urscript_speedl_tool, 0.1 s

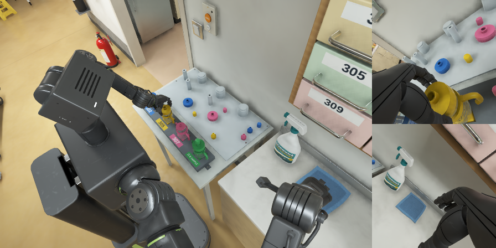R 204 620 186, 0 100 0, 80 0 60, 81, tips 13 -10 103, 18 89 104, 3 90 105, -11 90 102, -24 88 86. L -242 902 758, 0 100 0, -55 0 -83, 56, tips 13 -4 105, 20 -73 105, 5 -73 105, -8 -34 56, -18 -33 50. Base. Camera 1009, -12 80 58, 99 15 0

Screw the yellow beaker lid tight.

speedl(in_tool([0.000, 0.000, 0.000, 0.00, 0.00, 0.00]), a=5) # right
rq_move(0) # right
set_thumb([0.000, 0.000, 0.000]) # right
set_index([0.000, 0.000, 0.000]) # right
set_middle([0.000, 0.000, 0.000]) # right
set_ring([0.000, 0.000, 0.000]) # right
set_little([0.000, 0.000, 0.000]) # right
speedl(in_tool([-0.003, 0.003, -0.001, 0.00, 0.00, 0.63]), a=5) # left
rq_move(100) # left
set_thumb([0.000, 0.000, 0.000]) # left
set_index([0.000, 0.011, 0.000]) # left
set_middle([0.000, 0.011, 0.000]) # left
set_ring([0.000, 0.000, 0.000]) # left
set_little([0.000, 0.000, 0.000]) # left
set_base([0.000, 0.000, 0.00])
